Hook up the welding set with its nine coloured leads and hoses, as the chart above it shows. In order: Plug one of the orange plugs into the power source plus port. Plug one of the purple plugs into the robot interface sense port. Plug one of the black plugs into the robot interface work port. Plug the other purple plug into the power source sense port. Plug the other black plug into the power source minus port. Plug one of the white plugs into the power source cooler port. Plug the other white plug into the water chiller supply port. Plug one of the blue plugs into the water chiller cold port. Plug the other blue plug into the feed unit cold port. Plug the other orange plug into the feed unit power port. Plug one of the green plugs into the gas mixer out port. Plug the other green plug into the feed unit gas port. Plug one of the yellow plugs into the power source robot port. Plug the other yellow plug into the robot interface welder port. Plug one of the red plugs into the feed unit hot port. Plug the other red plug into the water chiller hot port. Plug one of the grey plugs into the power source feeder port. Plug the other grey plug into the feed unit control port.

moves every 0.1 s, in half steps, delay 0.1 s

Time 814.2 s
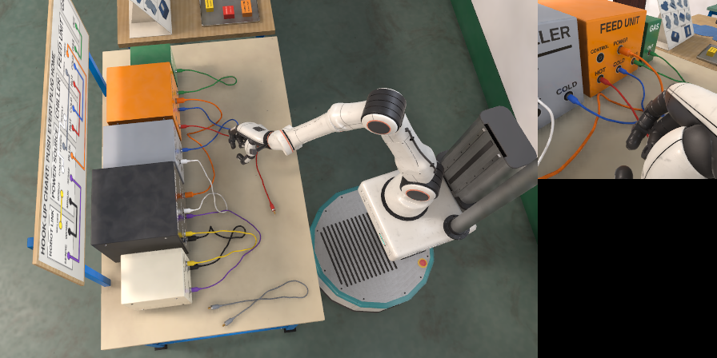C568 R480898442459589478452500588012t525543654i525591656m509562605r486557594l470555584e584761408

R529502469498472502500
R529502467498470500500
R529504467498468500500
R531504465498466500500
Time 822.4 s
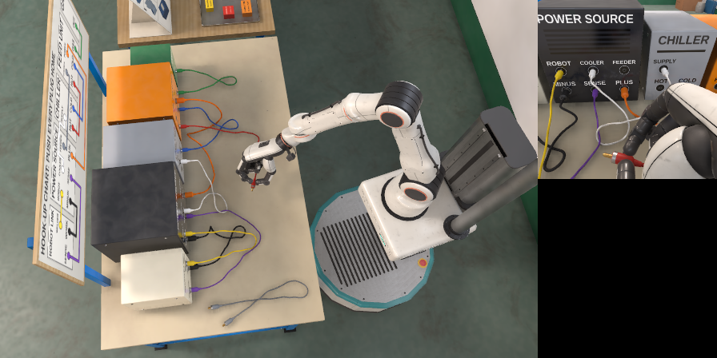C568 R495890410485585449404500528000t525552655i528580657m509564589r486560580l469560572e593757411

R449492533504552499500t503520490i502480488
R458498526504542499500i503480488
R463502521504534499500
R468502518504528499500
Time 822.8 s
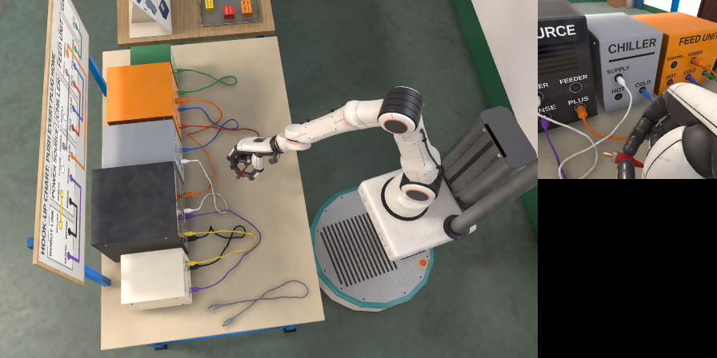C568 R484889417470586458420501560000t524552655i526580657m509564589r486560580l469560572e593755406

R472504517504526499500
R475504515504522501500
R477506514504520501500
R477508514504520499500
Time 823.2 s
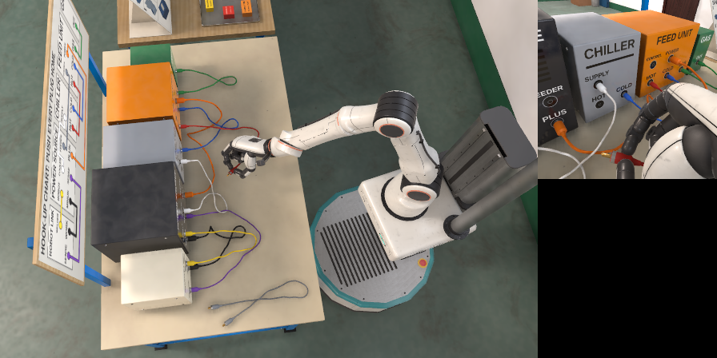C568 R478890421463586465432501573000t525552655i528580658m509564589r486560580l469560572e590757404

R477508512504520499500
R477510512502520498500
R477512514502520498500
R475514513504522499500
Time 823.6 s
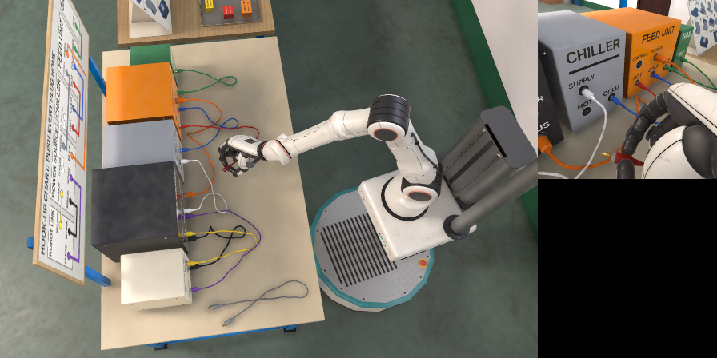C568 R472892424459587471443501582000t525552655i528580658m509564589r486560580l469560572e586759402

R473516513504522499500
R469520514502524498500
R462526517502528498500
R456530518502532498500
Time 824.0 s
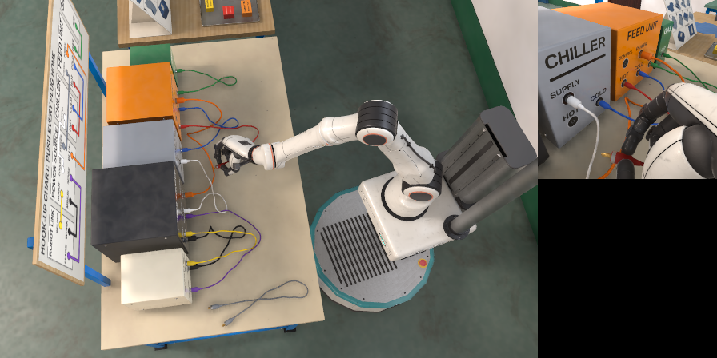C568 R466895427456587478456501590000t525552655i528580658m509564589r486560580l469560572e579763401

R448538516502534498500
R436546516505534497500
R435546511503528496500
R442536505
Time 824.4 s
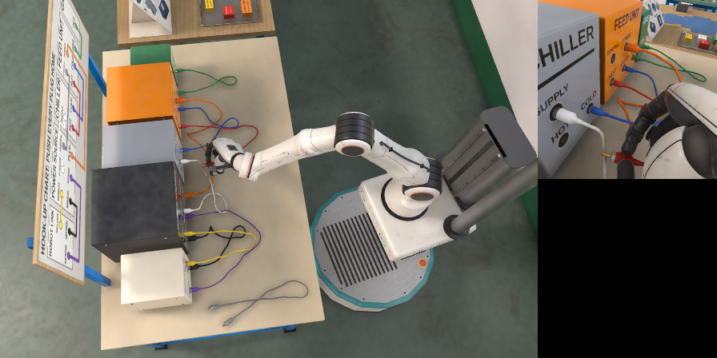C568 R452905432454588491482501598000t525552655i528580658m509564589r486560580l469560572e566775399

R459520502
R482506500t504520489
Rt504519490i502481488r500501499
R502498500502502502500t504515493i501485491m500500499
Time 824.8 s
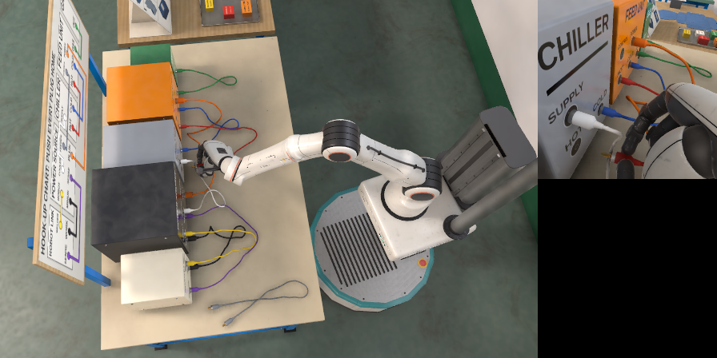C568 R445909433454589493485501599000t525552655i528580658m509564589r486561579l469560572e559784398

Rt504510495i501490494m500501498r500502498l500500499
Rt503509496i502491495m500500499r500501499
hold
Rm500500501l501500501
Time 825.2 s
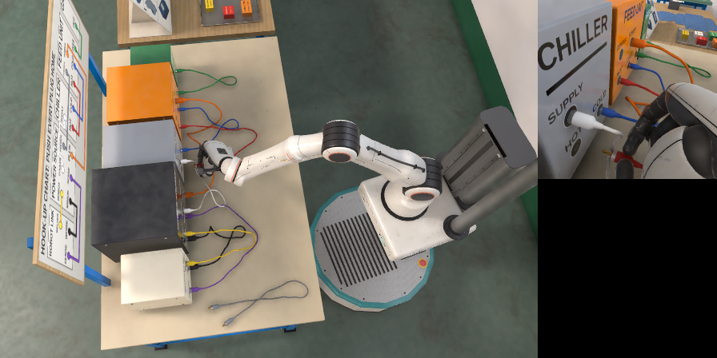C568 R445909433454588494486500599000t526551655i526579657m509564587r486562578l468560571e558784398

hold
hold
R508496500
R519494498
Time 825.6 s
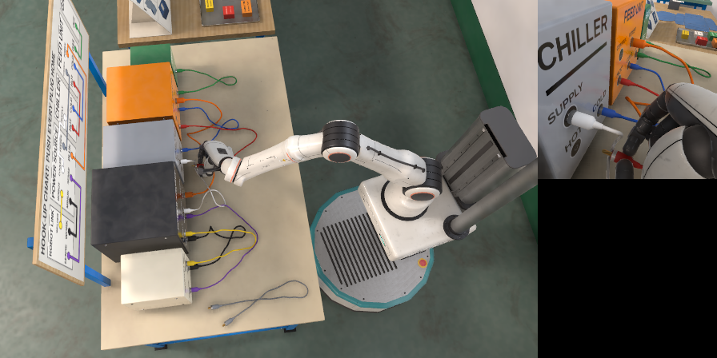C568 R445909433453588494486500599000t526551655i526579657m509565588r486562579l469560572e558784398

R533492500
R542492502
R550494504
R553492502t502511495i502490495r500499500
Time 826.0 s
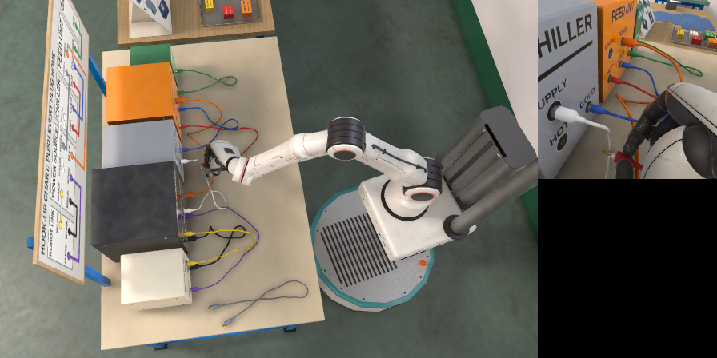C568 R452908433453588494486500599000t526551655i526579657m509565588r486562579l469560572e561780398

R544494503t502513493i502488493m500499501
R530498504t502516492i502486492
R514500503i502485492
Rt502512494i502489494m500501499r499501499
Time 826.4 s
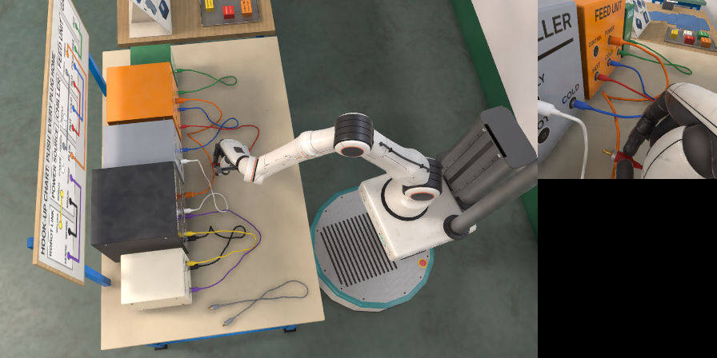C568 R460908434453588494486500599000t526551655i526579657m509564589r486561579l469560572e565775398

Rt502510495i502491495
Rr499500500
hold
R498506508m500499501
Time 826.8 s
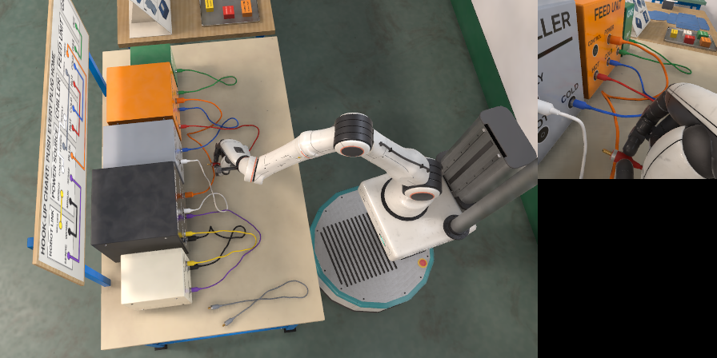C568 R460908434454588494486500599000t526551655i526579657m509565588r485561579l469560572e566775398

R494518521
R479520522
R465512513t501512495i501490495
R455502499t501514494i502488494
